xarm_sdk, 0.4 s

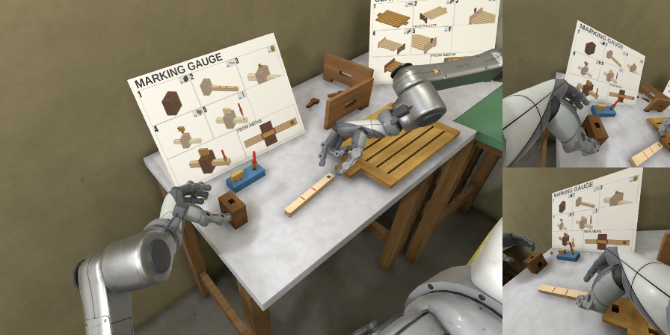R 484 -37 58, -14 70 -70, 98 19 -1, 18, tips 15 27 134, 16 74 135, 7 47 81, -11 44 71. L 516 260 86, 8 -83 -55, -100 -9 0, 73, tips 11 -6 134, 25 -95 135, 6 -96 135, -11 -96 131. Camera 75 395 584, 66 -34 -67, -52 -85 -8
right.set_servo_cartesian([483.5, -37.2, 58.5, -179.6, -45.2, 100.7])
right.set_gripper_position(147)
right.move_thumb(14.6, 26.6, 134.4)
right.move_index(16.2, 74.3, 135.5)
right.move_middle(6.8, 47.0, 80.5)
right.move_ring(-10.8, 43.8, 71.3)
left.set_servo_cartesian([516.4, 260.2, 86.5, -179.7, -56.8, -84.9])
left.set_gripper_position(598)
left.move_thumb(11.4, -6.4, 133.8)
left.move_index(25.2, -95.2, 135.2)
left.move_middle(6.4, -96.0, 135.3)
left.move_ring(-11.3, -96.1, 131.2)

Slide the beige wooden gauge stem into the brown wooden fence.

right.set_servo_cartesian([484.0, -29.2, 46.7, -180.1, -44.9, 101.6])
right.set_gripper_position(146)
right.move_thumb(14.7, 26.3, 133.7)
right.move_index(16.2, 74.6, 135.2)
right.move_middle(6.7, 47.7, 80.2)
right.move_ring(-10.8, 43.9, 71.5)
left.set_servo_cartesian([517.4, 253.5, 77.7, -179.7, -56.8, -85.0])
left.set_gripper_position(599)
left.move_thumb(11.2, -5.9, 133.8)
left.move_index(24.9, -95.0, 135.5)
left.move_middle(6.4, -96.7, 135.3)
left.move_ring(-11.3, -95.9, 131.2)
